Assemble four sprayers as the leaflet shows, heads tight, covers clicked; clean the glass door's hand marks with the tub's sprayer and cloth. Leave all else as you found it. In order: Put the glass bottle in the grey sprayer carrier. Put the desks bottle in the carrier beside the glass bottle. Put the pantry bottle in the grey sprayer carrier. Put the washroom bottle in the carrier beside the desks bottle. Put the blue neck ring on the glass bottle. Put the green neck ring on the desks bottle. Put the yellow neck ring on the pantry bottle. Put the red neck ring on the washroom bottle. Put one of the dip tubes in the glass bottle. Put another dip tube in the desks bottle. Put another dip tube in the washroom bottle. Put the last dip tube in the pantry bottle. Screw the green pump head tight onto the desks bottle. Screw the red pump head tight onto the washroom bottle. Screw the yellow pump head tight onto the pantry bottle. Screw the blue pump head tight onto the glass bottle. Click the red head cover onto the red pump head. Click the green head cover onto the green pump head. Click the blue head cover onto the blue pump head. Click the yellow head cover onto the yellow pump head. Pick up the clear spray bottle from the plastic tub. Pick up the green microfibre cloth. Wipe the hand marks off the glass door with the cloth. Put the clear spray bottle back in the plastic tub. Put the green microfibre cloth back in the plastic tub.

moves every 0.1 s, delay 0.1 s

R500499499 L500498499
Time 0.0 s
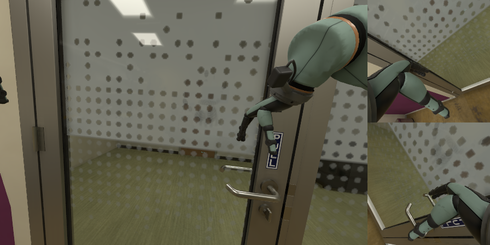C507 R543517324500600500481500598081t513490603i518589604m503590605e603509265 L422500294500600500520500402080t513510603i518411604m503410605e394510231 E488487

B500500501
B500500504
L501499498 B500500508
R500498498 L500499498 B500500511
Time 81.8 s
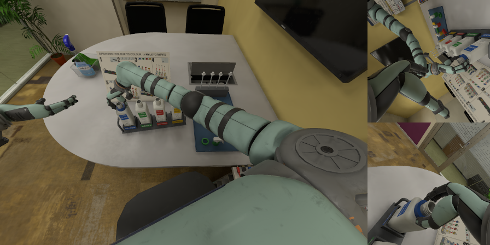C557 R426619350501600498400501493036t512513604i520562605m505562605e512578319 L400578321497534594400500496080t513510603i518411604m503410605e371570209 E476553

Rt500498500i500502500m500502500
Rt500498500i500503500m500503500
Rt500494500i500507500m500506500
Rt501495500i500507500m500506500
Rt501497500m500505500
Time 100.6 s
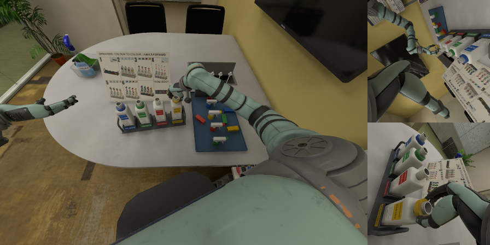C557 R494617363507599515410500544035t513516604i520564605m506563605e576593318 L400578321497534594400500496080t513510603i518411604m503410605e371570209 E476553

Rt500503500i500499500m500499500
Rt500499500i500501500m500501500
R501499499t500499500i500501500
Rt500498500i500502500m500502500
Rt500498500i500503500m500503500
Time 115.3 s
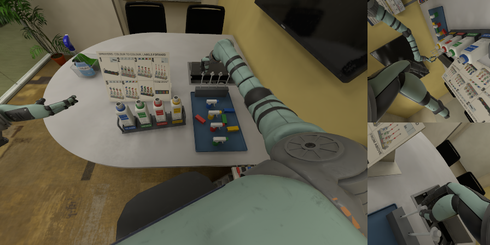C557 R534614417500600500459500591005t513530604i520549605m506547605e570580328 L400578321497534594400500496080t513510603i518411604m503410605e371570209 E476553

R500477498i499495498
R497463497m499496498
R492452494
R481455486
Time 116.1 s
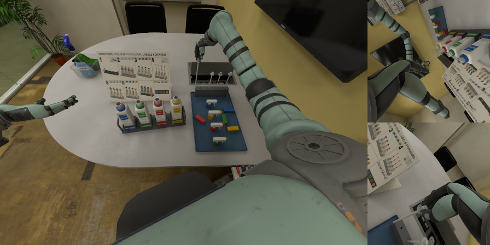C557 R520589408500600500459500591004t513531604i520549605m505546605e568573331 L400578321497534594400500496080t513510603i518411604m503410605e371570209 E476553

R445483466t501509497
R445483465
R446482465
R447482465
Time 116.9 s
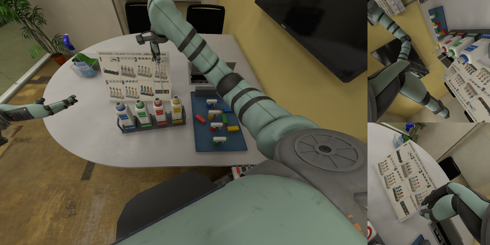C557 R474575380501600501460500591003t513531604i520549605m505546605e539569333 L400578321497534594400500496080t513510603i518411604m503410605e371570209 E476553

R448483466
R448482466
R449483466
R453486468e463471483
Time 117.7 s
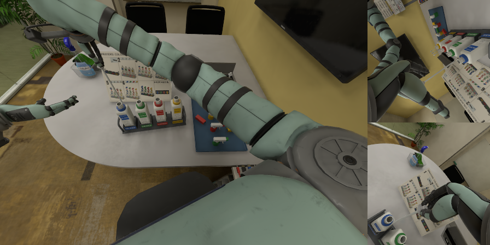C557 R428564352502600500460501592003t513531604i520549605m505546605e505550321 L400578322497534594400500496080t513510603i518411604m503410605e372570209 E476553

hold
hold
hold
hold
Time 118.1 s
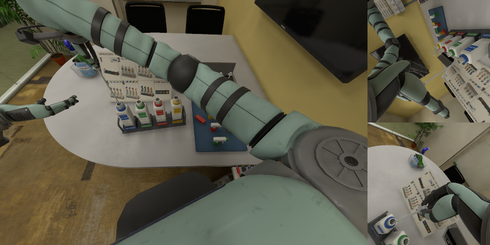C557 R426564351501600500460501591003t513531604i520549605m505546605e503550320 L400578321497534594400500496080t513510603i518411604m503410605e371570209 E476553

hold
hold
R503498499
hold
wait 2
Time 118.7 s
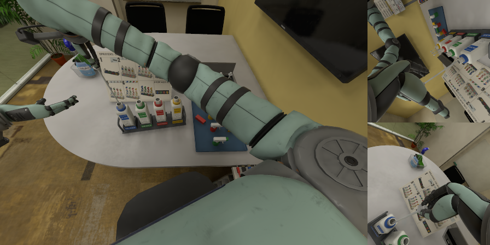C557 R426564351501600500460501591003t513531604i520549605m505546605e503550320 L400578321497534594400500496080t513510603i518411604m503410605e371570209 E476553

R503499498501500500500
R503500498502500501500
R503500498502500502500
R503500498502500503500
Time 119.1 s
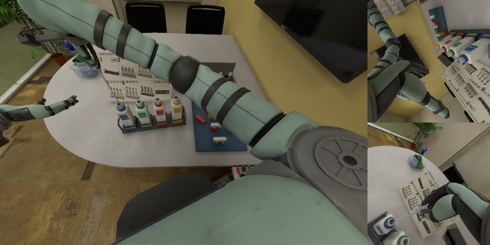C557 R427564350500600502460499591003t513531604i520549605m505546605e504551321 L400578321497534594400500496080t513510603i518411604m503410605e371570209 E476553

hold
hold
R502498499
Rt500509497i499493497m500498499
hold
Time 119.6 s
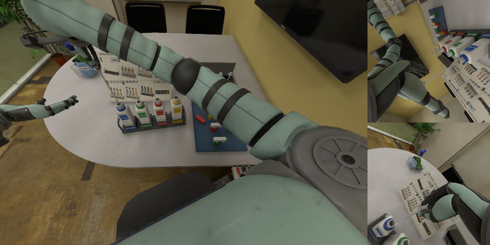C557 R427564350498600503460496591003t513531604i520549605m505546605e505553321 L400578321497534594400500496080t513510603i518411604m503410605e371570209 E476553

R502500499499500500500
R502503500
R502506499
R502509499
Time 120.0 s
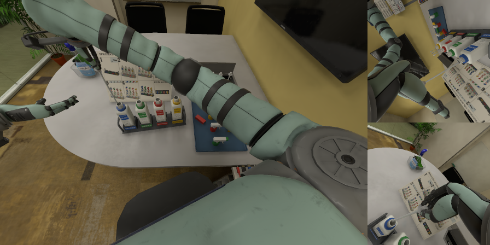C557 R427565350498600502460497591003t511531604i521548605m505546605e505553322 L400578321497534594400500496080t513510603i518411604m503410605e371570209 E476553

R502514499
R502520499
R502529499
R502538500
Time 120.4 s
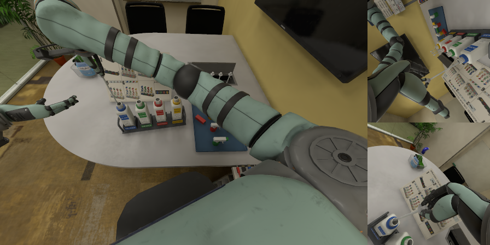C557 R427571350498600502460497591003t511531604i521548605m505546605e506558322 L400578321497534594400500496080t513510603i518411604m503410605e371570209 E476553

R502541500
R502540499t503509497i498493498m500497499
R502540499500500501500
R501540499
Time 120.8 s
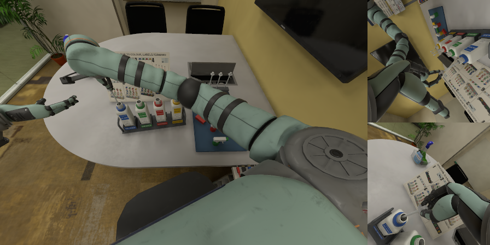C557 R427591350498600502460497591003t511531604i521548605m505546605e509568321 L400578321497534594400500496080t513510603i518411604m503410605e371570209 E476553

R501537499e504514498
R502531499e503510498
R502520500
R502508499t502507498i498494498m500498499
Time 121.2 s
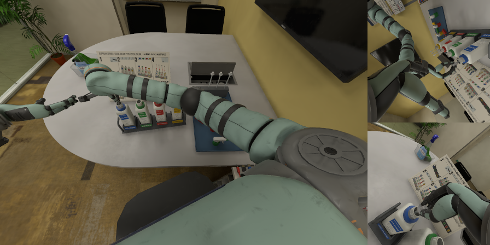C557 R427608350498600502460497592003t512531604i520548605m505546605e512575320 L400578321497534594400500496080t513510603i518411604m503410605e371570209 E476553

R502502499t501502500i499498500m500499500
Rt500499500i500501500m500501500
Rt500499500m500502500
Rt500498500i500502500m500503500
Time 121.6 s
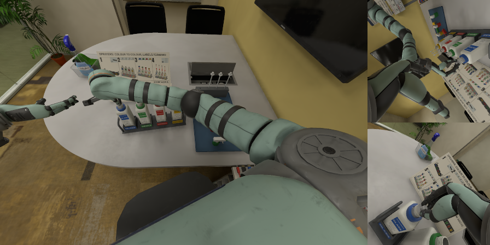C557 R427611350498600502460497591005t512530604i520549606m505546605e512576319 L400578321497534594400500496080t513510603i518411604m503410605e371570209 E476553

Rt500498500i500502500m500503500
Rt500494500i500506500m500508500
hold
Rm500506500
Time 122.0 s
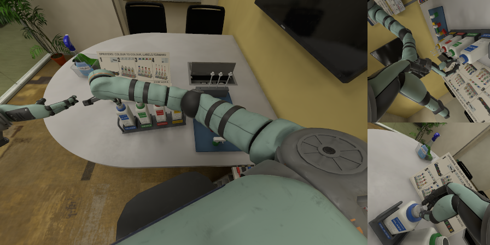C557 R427611350498600502460497591009t512528604i520551606m505549605e512576319 L400578321497534594400500496080t513510603i518411604m503410605e371570209 E476553

hold
Rt501499500
Rt501499500
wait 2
R505493501
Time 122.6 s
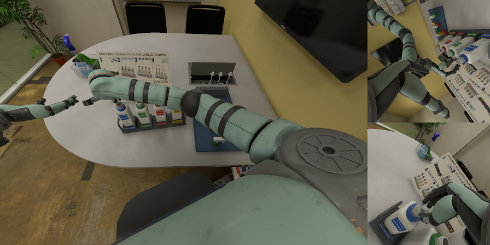C557 R427611350498600502460497591020t513523604i520556606m505556605e512576319 L400578321497534594400500496080t513510603i518411604m503410605e371570209 E476553

R510488504
R523487511500501500500
R536488517500502500500
R546493524499503500500
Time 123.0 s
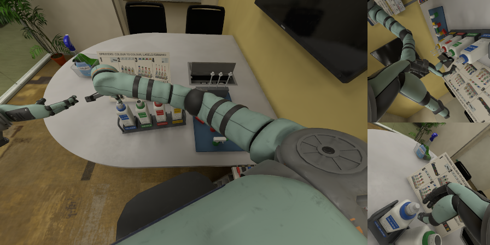C557 R432607353498600502460497592021t513523604i520556606m505556605e516577322 L400578321497534594400500497080t513510603i518411604m503410605e372570209 E476553

R553498528499504499500e541506515
R555500529500504499500e544504514
R555500530500503499500
R555501530499503499500
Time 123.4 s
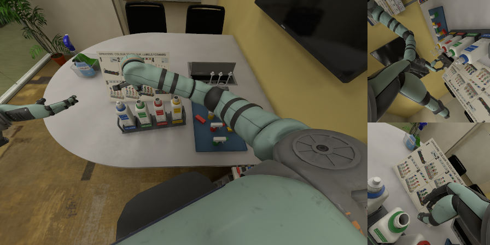C557 R453606365498600502465497594021t513523604i520556606m505556605e534579328 L400578321497534594400500497080t513510603i518411604m503410605e371570209 E476553

R555500529499504500500
R555500529499504500500
R555500529500503499500
R554500529500503499500
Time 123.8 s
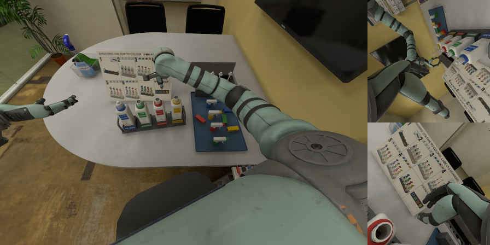C557 R477606378498600501470498595021t513523604i520556606m505556605e554580330 L400578321497534594400500497080t513510603i518411604m503410605e371570209 E476553

R554500529500504499500
R555500529500504499500
R555501529500503500500
R555500529500504500500
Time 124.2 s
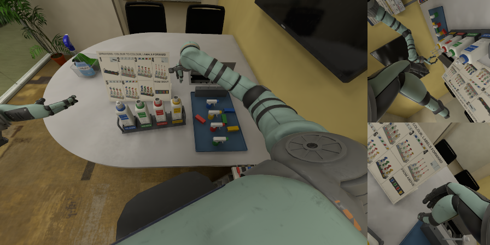C557 R501607391499600501475499597021t513523604i520556606m505556605e570578329 L400578321497534594400500497080t513510603i518411604m503410605e371570209 E476553

R554500529500504499500
R554501529500503499500
R553500528500503500500
R551499527500504500500
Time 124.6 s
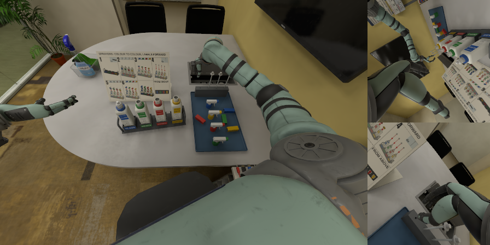C557 R525608405500600500480500598021t513523604i520556606m505556605e579575327 L400578321497534594400500497080t513510603i518411604m503410605e371570209 E476553

R548499525
R536499518501502500500
R522499511501502499500
R510499505
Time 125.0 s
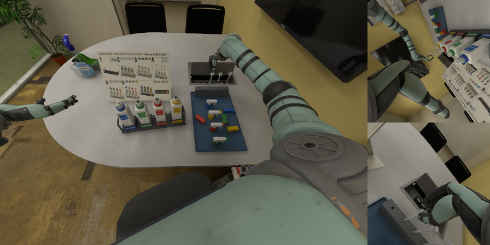C557 R544608415499600500483500599021t513523604i520556606m505556605e582572327 L400578321497534594400500496080t513510603i518411604m503410605e371570209 E476553

hold
hold
hold
hold
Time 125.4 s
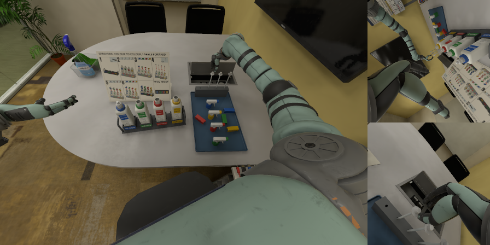C557 R548608418500600500484500599021t513523604i520556606m505556605e582571327 L400578321497534594400500496080t513510603i518411604m503410605e371570209 E476553

hold
R500498499
R499498499
hold
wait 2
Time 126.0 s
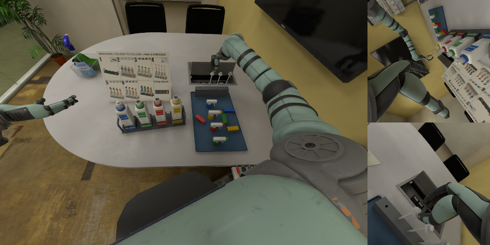C557 R548608418500600500484500599021t513523604i520556606m505556605e582571327 L400578321497534594400500496080t513510603i518411604m503410605e371570209 E476553

R500503499
R500509499
R501511499
R500510499t500502500i500496500m500498500
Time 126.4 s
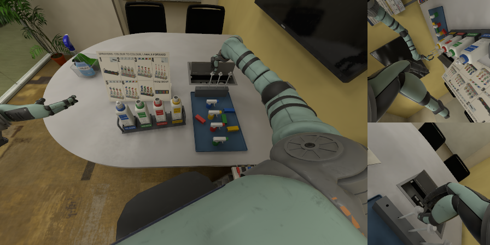C557 R548611418500600500484500599021t513523604i520556606m505556605e581572327 L400578321497534594400500496080t513510603i518411604m503410605e371570209 E476553

R500505498t500505500i500494500m500496500
Ri500494499m500496500
Rt500504500i500493499m500495500
Rt500504500i500494500m500495500
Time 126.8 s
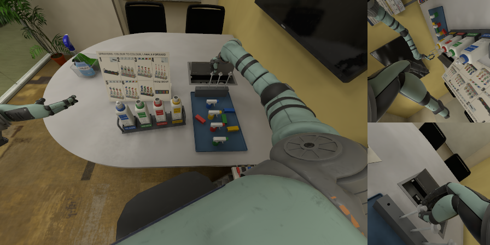C557 R548614418500600500484500599012t513527604i520550605m505553605e581574327 L400578321497534594400500496080t513510603i518411604m503410605e371570209 E476553

Rt500504500m500495500
Rt500499500i499500500m500495500
R500499499m500495500
Rm500495500
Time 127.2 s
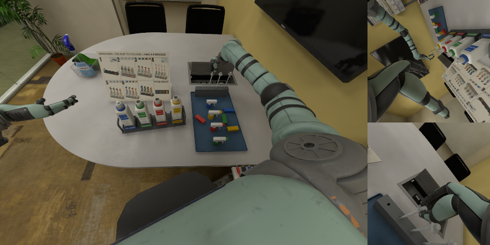C557 R548614418500600500484500599007t513528605i520548606m505547605e581574327 L400578321497534594400500496080t513510603i518411604m503410605e371570209 E476553

Rt500502500i500498500m501500500
Rt500508498i500496499m500500499
Rt500509498
R500497499t501509498m500498499
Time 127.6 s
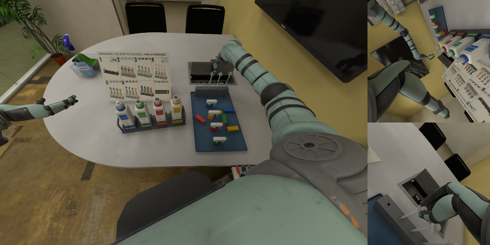C557 R548614418500600500484500599006t513528604i520547606m505546605e581574327 L400578321497534594400500496080t513510603i518411604m503410605e371570209 E476553

R500489499i499496498m500497498
R500478499i498495498m500496498
R498464497i498494498
R495453495
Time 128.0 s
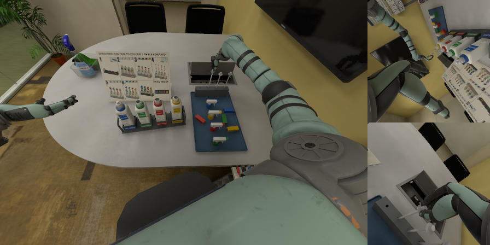C557 R547607417500600500484500599004t513529604i520547605m505545605e582572327 L400578321497534594400500496080t513510603i518411604m503410605e371570209 E476553

R484455488t501508497e501481505
R472463481t501509497i499494498
R461472474t501510497i499493498
R453480469t502511497m499496499
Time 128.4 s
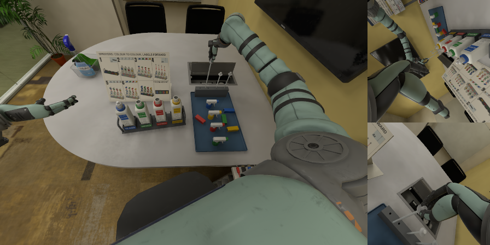C557 R538590412500600501485499599004t513530604i520547605m505545605e583565329 L400578321497534594400500496080t513510603i518411604m503410605e371570209 E476553

R450482468
R449483467i498493497m500496498
R449483466
R449483466499500500500
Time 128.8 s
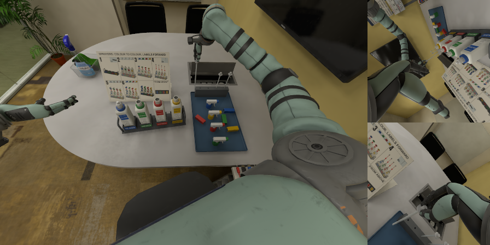C557 R516583398501600501485499599002t513531604i521547606m505544604e578563331 L400578321497534594400500496080t513510603i518411604m503410605e371570209 E476553

R449483467
R449483467t501509497i497491497m500498500
R450482467500500500500
R451482467
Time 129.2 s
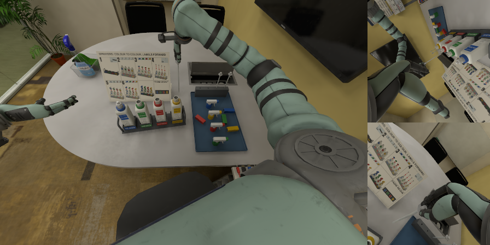C557 R493576383501600501485500599003t513530604i520548606m505544604e565559335 L400578321497534594400500496080t513510603i518411604m503410605e371570209 E476553

R451483467
R451483467
R451482467
R451483467500499500500e452483494
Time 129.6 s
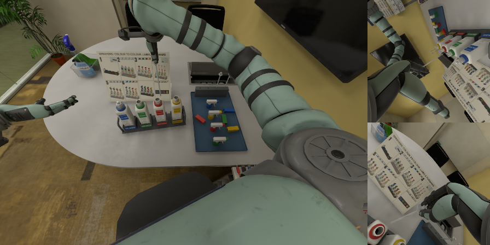C557 R471568369501600501485499599003t513530604i520548606m505543605e547552337 L400578321497534594400500496080t513510603i518411604m503410605e371570209 E476553

R455486469e454486491
R461489473500500500500e461487489
R474493481e473491491
R486497489e484498494
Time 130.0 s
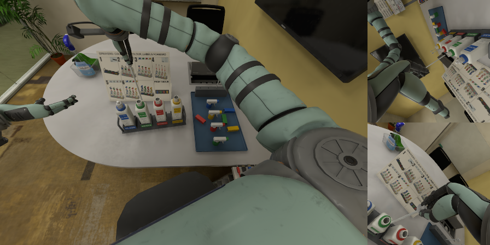C557 R452563356502600501485500599003t513530604i520548606m505543605e527544334 L400578321497534594400500496080t513510603i518411604m503410605e372570209 E476553

R495499495
R501499498
hold
Rm500500499
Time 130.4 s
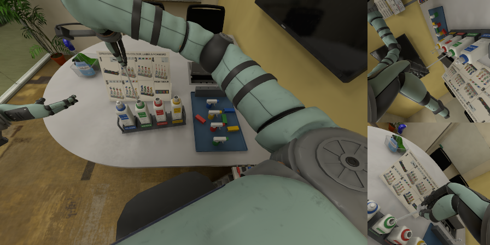C557 R449563355502600501485500599003t513530604i520548606m505543605e523543332 L400578321497534594400500496080t513510603i518411604m503410605e371570209 E476553

hold
hold
hold
R503498500
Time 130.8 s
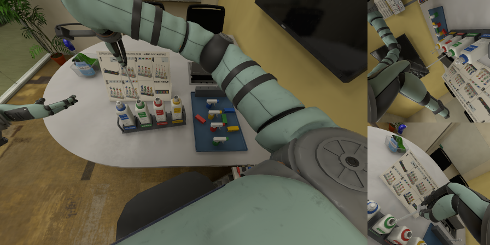C557 R449563354502600501485500599003t513530604i520548606m505544604e523543332 L400578321497534594400500496080t513510603i518411604m503410605e371570209 E476553

hold
hold
hold
R502499498501500501500
R503500498502500502500
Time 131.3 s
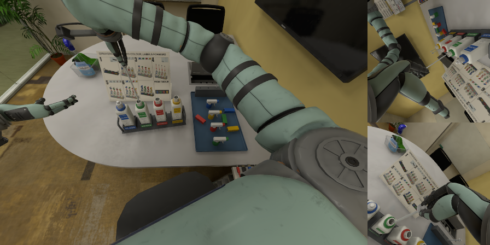C557 R449563355502600501485500599003t513530604i520548606m505544604e523543332 L400578321497534594400500496080t513510603i518411604m503410605e371570209 E476553

R503500499502500502500
R503500499502500501500
hold
R502499499
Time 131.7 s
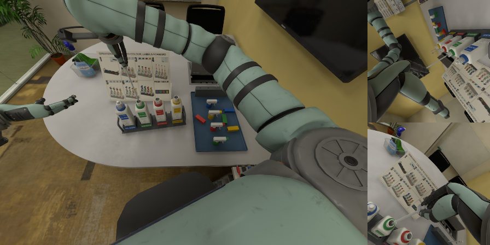C557 R449564354499600504485496599003t513530604i520548606m505544604e525544333 L400578321497534594400500497080t513510603i518411604m503410605e371570209 E476553

hold
hold
R502500499500500501500
R501503499
R501506499t500509497m500500501
